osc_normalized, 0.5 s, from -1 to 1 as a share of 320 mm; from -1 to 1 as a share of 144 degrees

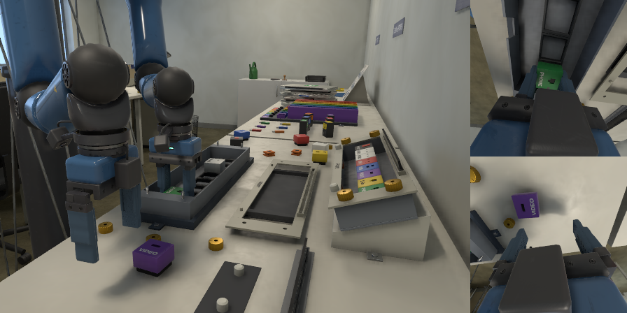R 367 -408 869, 0 0 -100, 0 -100 0, 94. L 354 -165 835, 0 0 -100, 100 -1 0, 44. Base. Camera 664 -804 1118, -27 92 -27, 96 28 2

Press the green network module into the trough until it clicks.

[0.000, 0.000, 0.000, 0.000, 0.000, 0.000, -1.00, 0.000, -0.001, 0.050, -0.001, -0.001, 0.001, 0.28, 0.000, 0.000, 0.000]
